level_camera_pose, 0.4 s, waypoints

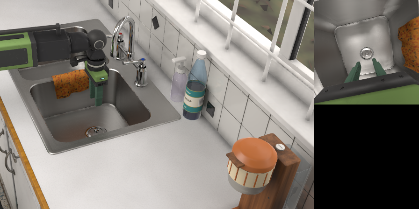R -136 1104 1429, 0 100 0, -47 0 88, 42. Camera 1283, 5 61 79, 100 -9 0
R466776607500600500453500588042

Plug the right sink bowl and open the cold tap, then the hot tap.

R466764607
